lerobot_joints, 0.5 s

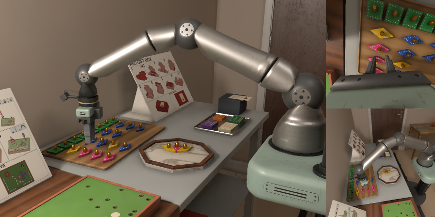R joints -2 61 23 61 -23 62 5, 696 158 65, 0 0 -100, 34 -94 0, 26. Torso joints 509. Camera -93 1085 526, 46 -84 -28, -88 -48 1
{"j1.pos": -2.5, "j2.pos": 61.4, "j3.pos": 22.8, "j4.pos": 61.1, "j5.pos": -22.7, "j6.pos": 61.7, "j7.pos": 5.2, "grip.pos": 23, "t1.pos": 508.6}

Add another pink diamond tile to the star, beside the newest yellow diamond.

{"j1.pos": -5.0, "j2.pos": 65.7, "j3.pos": 21.3, "j4.pos": 53.6, "j5.pos": -21.8, "j6.pos": 64.0, "j7.pos": 9.9, "grip.pos": 23, "t1.pos": 508.6}
